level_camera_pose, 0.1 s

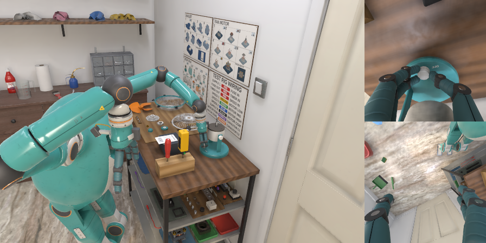R -142 442 577, 2 100 0, 8 0 100, 126, tips 0 -75 146, 12 74 147, -12 74 147. L 150 764 1263, 18 98 -1, -5 2 100, 16, tips 0 15 145, 12 -18 146, -12 -18 147. Base. Camera 821, 1 44 90, 100 -3 0
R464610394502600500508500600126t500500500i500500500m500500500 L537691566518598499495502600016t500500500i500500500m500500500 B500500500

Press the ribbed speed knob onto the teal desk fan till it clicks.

L538691566518598499495502600001t500491496i500507497m500507498
